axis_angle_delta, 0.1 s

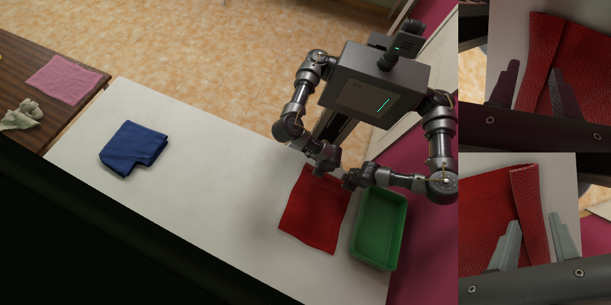R 358 -37 46, -31 0 -95, -95 0 31, 34. L 363 119 46, -31 0 -95, 95 0 -31, 36. Base. Camera 1048 -227 1272, -41 -20 -89, -45 90 1

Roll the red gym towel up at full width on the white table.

right position: -0.9 -0.1 -0.1; rotation: -0.01 -1.00 0.00 9.3
left position: -0.9 0.0 -0.2; rotation: 0.00 -1.00 0.00 9.3
base: 0.0 0.0 0.0
